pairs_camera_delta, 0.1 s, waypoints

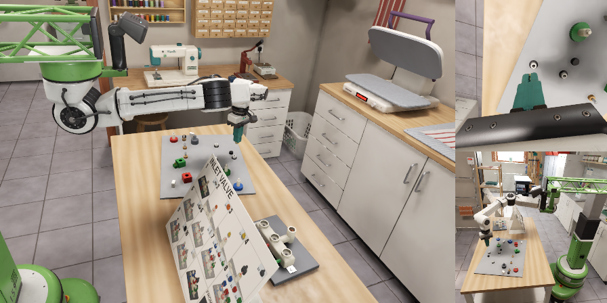R 42 -55 1333, -6 84 53, -70 34 -63, 2. Base. Camera 769, 7 -84 -53

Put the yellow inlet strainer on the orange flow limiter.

position x=+35 y=+55 z=-83 rotation rx=-0.3 ry=+1.6 rz=+1.2 grip=-2 | base forward=+0 left=+0 turn_left=+0.0
